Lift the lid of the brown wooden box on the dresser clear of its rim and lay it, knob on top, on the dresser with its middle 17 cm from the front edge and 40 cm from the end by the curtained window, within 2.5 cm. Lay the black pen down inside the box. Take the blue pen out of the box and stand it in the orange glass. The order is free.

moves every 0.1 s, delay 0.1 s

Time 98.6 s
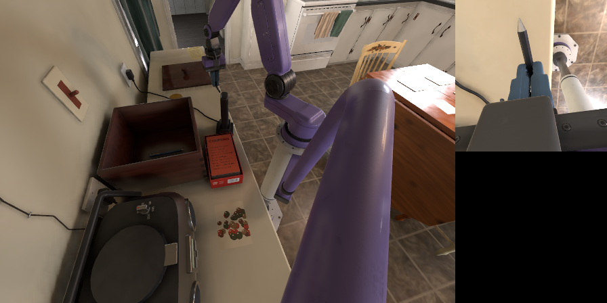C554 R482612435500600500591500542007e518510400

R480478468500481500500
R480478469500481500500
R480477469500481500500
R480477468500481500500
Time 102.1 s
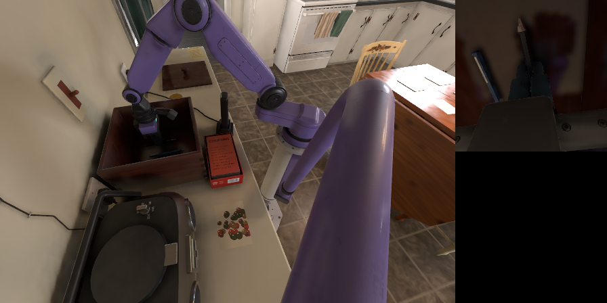C554 R432626352500600500474500596007e482523357

hold
hold
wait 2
R500490498
R498481493
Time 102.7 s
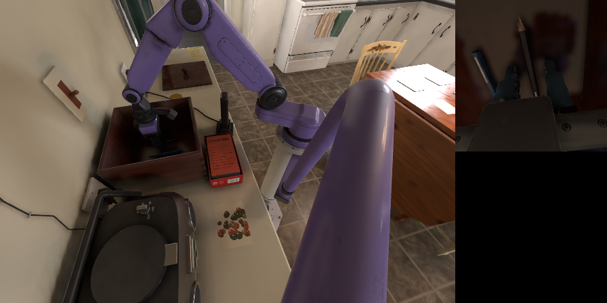C554 R432626352500600500474500596034e482523357

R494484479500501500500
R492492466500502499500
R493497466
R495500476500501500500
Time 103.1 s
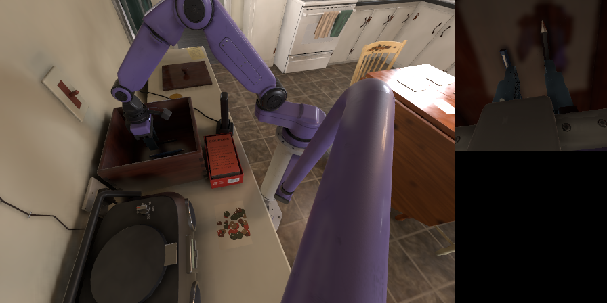C554 R430619341500600500475500597034e482522350

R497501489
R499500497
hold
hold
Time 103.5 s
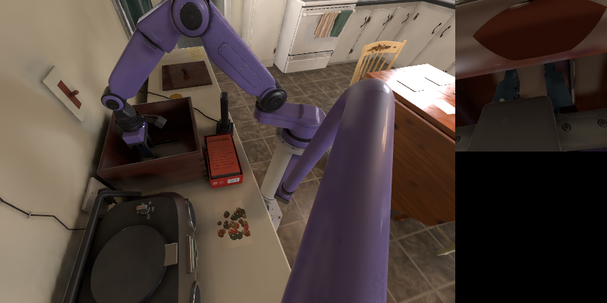C554 R429619337500600500476500597034e482522349

R500500500
R501500499
R508500497
R516500493
R526500489
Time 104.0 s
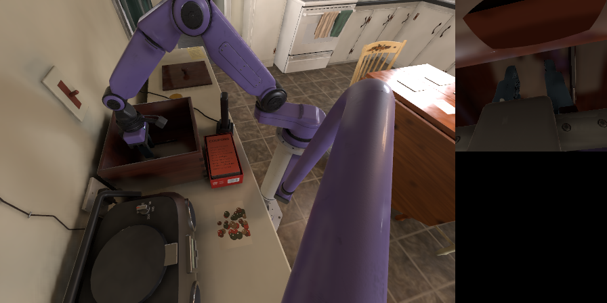C554 R430619336500600500476500597034e483522348

R533501487
R529506489500499500500
R521512492
R511515495
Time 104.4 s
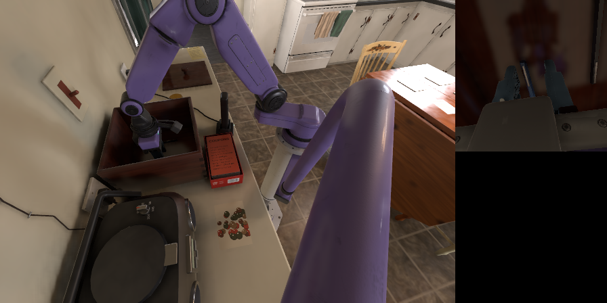C554 R442620332500600500475500597034e489517346

R503514498
R500508500
hold
hold
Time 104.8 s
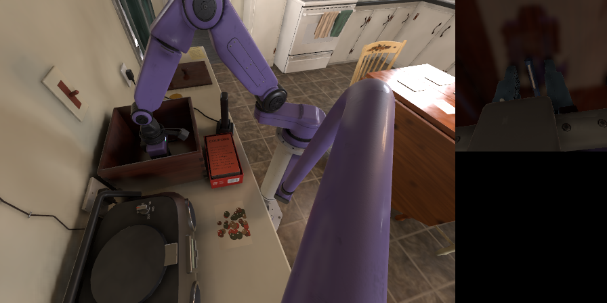C554 R445626330500600500475500597034e488518345

R500500500500500500466
hold
hold
hold
hold
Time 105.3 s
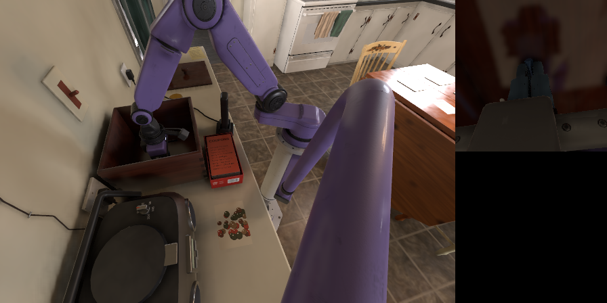C554 R445626330500600500475500597007e487518345

hold
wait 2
R500490500
R500478500
R500464500
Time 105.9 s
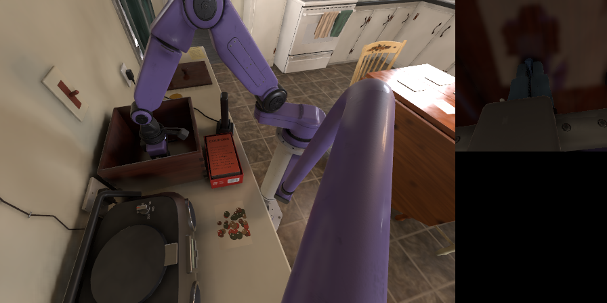C554 R445624331500600500475500597007e488517345

R500454500
R500448500
R500447500
R499447503499499501500
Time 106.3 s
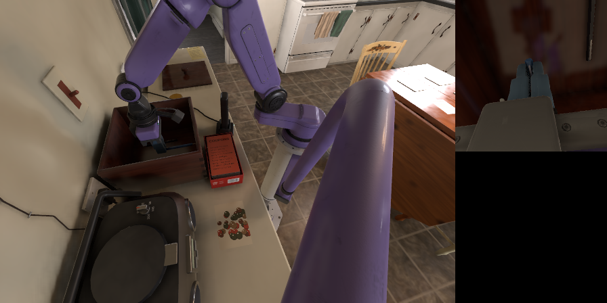C554 R445605331500600500475500597007e498510348

R498448508498498504500
R497454516495496508500
R495462522492493511500
R495472526491492513500
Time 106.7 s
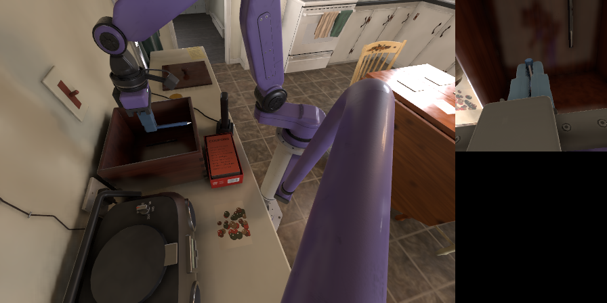C554 R444583334493600496472502596007e510505354

R495480527490492514500
R495484527490492514500
R495486527491492514500
R496488527491492514500
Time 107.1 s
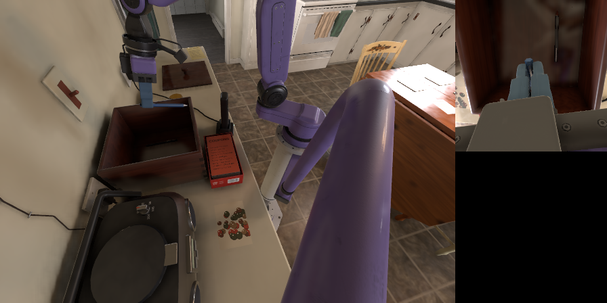C554 R442573346475594479459510591007e522502364

R496488527490492514500
R496489527490492514500
R496490528491492514500
R496492528491491514500
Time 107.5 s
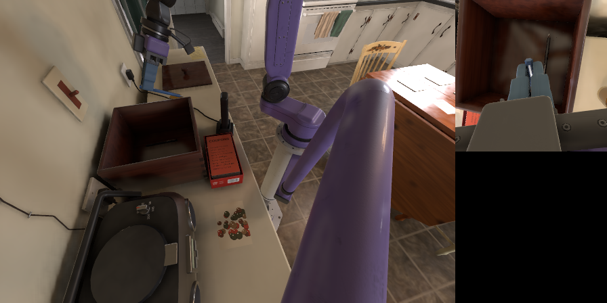C554 R440567358460583461446513583007e528502373

R496494529491491514500
R497496529490492514500
R497497531490492514500
R497500532491492514500
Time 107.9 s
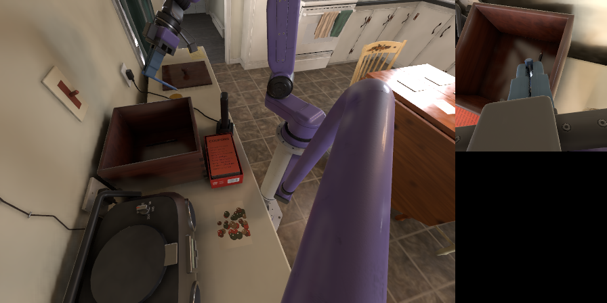C554 R438565370450566444434512574007e527503383

R497503532491492514500
R498505533491492514500
R498507533491492514500
R498513532491493513500
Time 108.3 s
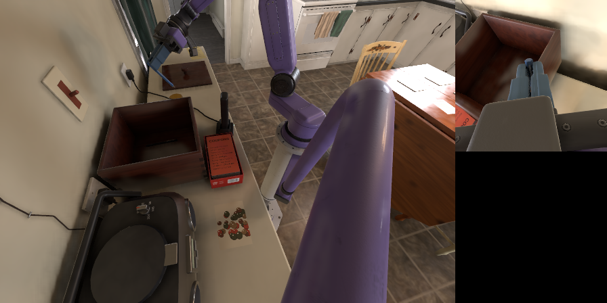C554 R437565385446546430423506563007e520508395

R499519527492494512500
R499521517495496507500
R500519507498498502500
R500511501
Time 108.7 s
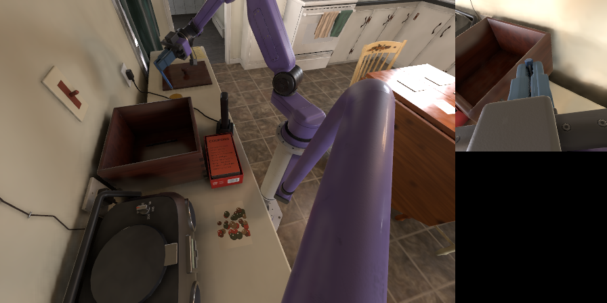C554 R436573396447528420417500556007e512518409

hold
R500501500501500500500
hold
hold
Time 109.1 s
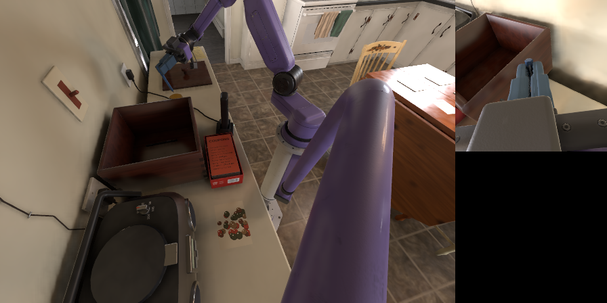C554 R436576397447528420417500555007e511520410

R500509500
R501520501
R502528502499500500500
R502532503
R501533502
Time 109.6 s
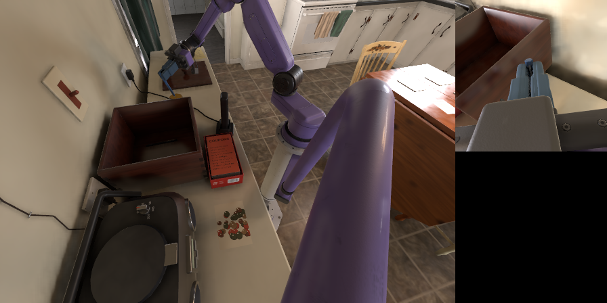C554 R437583397447528420417500555007e508523412

R501531502
R501524502
R501517501
R501512501
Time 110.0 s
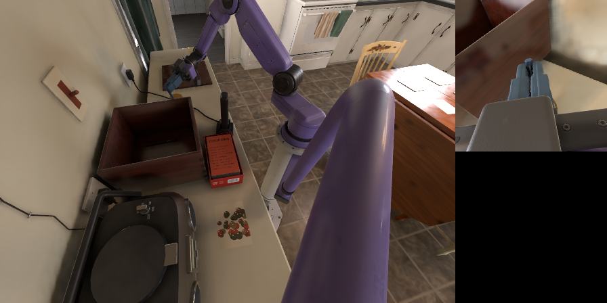C554 R437596398447527420417500555007e503530416

R501510501
hold
R500502500
hold
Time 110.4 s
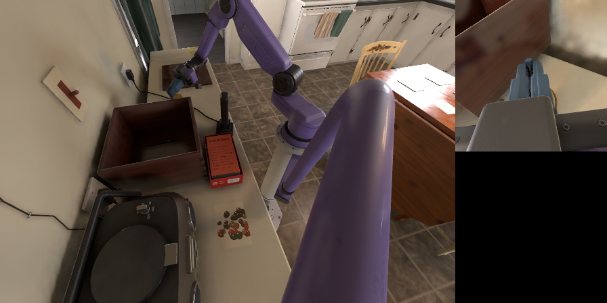C554 R438601398447528420417500555007e502533418

hold
R500499500500500500531
hold
R500500500
hold
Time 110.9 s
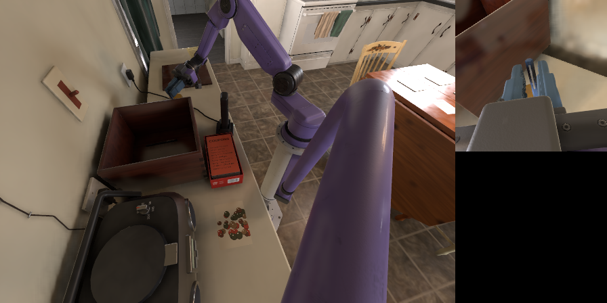C554 R438600398447528420417500555034e502533418

R500500501
R504496506
R509491512500500500540
R514485520500500500540
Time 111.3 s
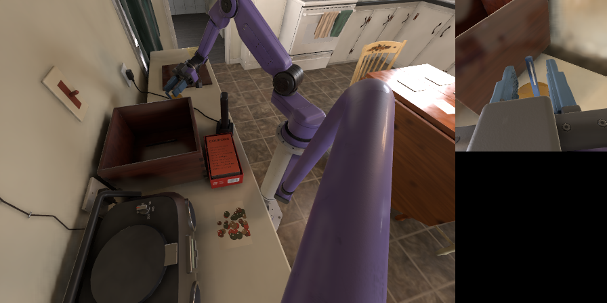C554 R439599400447528420417500555053e503533418

R517480526500500500526
R518477527
R516477524
R512482519e517496506
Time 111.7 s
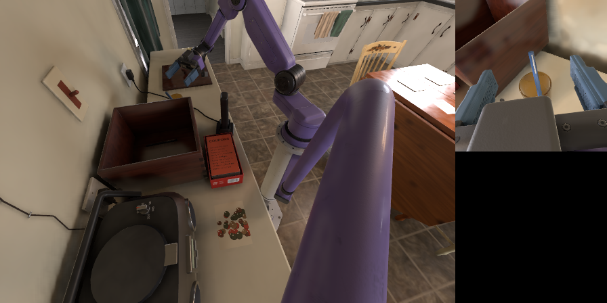C554 R446590411447528420417500555094e510529421

R508489511
R504494505
hold
hold
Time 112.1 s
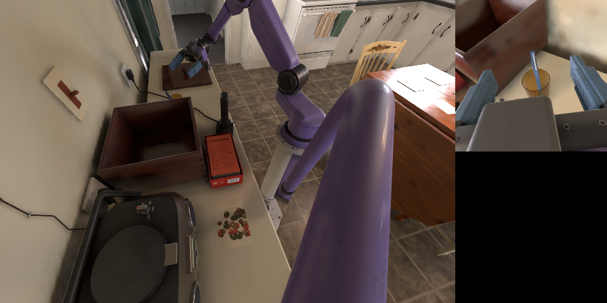C554 R449586415447528420417500555094e515528423

hold
hold
hold
hold
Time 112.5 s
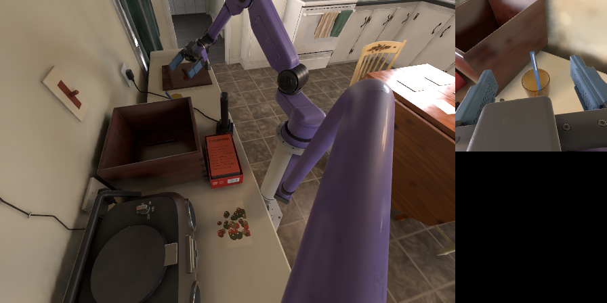C554 R449586415447528420417500555094e515528423

hold
hold
hold
hold
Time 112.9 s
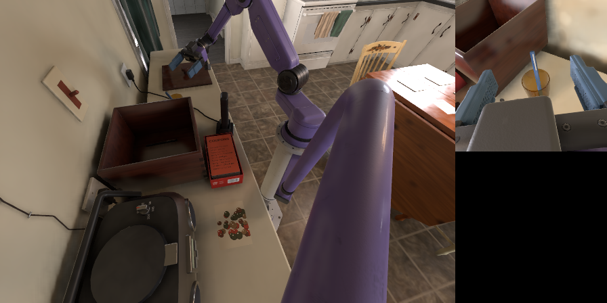C554 R449586415447528420417500555094e515528423

done
